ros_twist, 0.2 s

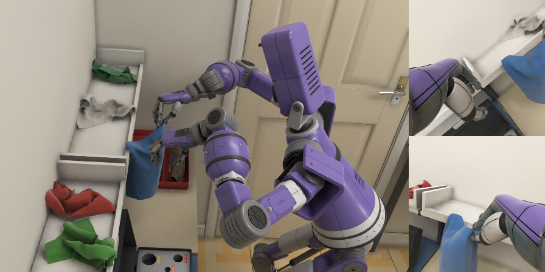R 546 -1 383, 25 49 -84, 90 20 38, 0, tips 13 42 124, 21 50 126, 2 48 126, -13 46 122. L 471 206 413, 21 1 -98, -98 -4 -21, 38, tips 15 -20 124, 21 -73 125, 4 -73 125, -13 -73 122. Base. Camera 242 1267 1305, 10 -80 -59, -98 -19 9

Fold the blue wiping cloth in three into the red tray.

right_twist: {linear: {x: 0.049, y: 0.047, z: 0.109}, angular: {x: -0.19, y: -0.28, z: -0.14}}
right_gripper: {position: 0.000}
right_thumb: {thumb_x: 0.000, thumb_y: 0.000, thumb_z: 0.000}
right_index: {index_x: 0.000, index_y: 0.000, index_z: 0.000}
right_middle: {middle_x: 0.000, middle_y: 0.000, middle_z: 0.000}
right_ring: {ring_x: 0.000, ring_y: 0.000, ring_z: 0.000}
left_twist: {linear: {x: 0.000, y: 0.000, z: 0.000}, angular: {x: 0.00, y: 0.00, z: 0.00}}
left_gripper: {position: 0.038}
left_thumb: {thumb_x: 0.000, thumb_y: 0.000, thumb_z: 0.000}
left_index: {index_x: 0.000, index_y: 0.000, index_z: 0.000}
left_middle: {middle_x: 0.000, middle_y: 0.000, middle_z: 0.000}
left_ring: {ring_x: 0.000, ring_y: 0.000, ring_z: 0.000}
cmd_vel: {linear: {x: 0.000, y: 0.000}, angular: {z: 0.00}}
